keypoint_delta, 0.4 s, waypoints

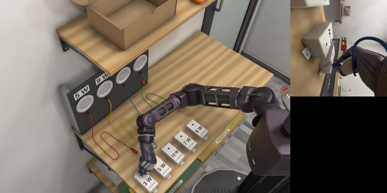R -6 1085 428, -48 63 -61, 62 -24 -74, 0, tips 10 32 103, 13 50 105, 5 38 53, -9 36 47, -18 35 43. Base. Camera 1132, 1 81 59, 100 -1 0

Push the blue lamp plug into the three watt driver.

R498511499498503505504501499t506526487i506472485m500500500r500500500l500500500 B500500500
